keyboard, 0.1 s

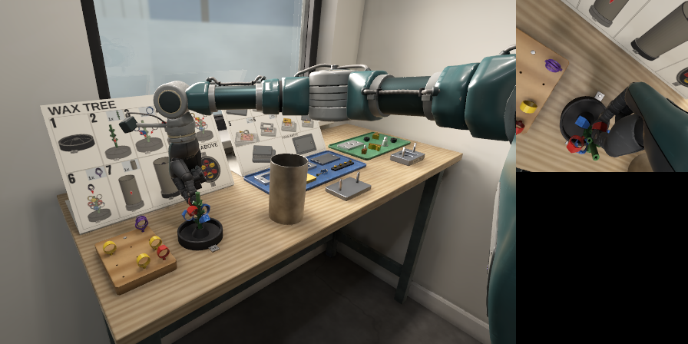R -137 334 584, 43 73 -53, -37 68 63, 0, tips 15 38 123, 17 52 125, 7 45 63, -10 43 56, -22 42 51. Camera 414, 1 41 91, 100 -2 0

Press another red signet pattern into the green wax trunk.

> a1 w1 thumb 0 -3 0 index 0 4 0
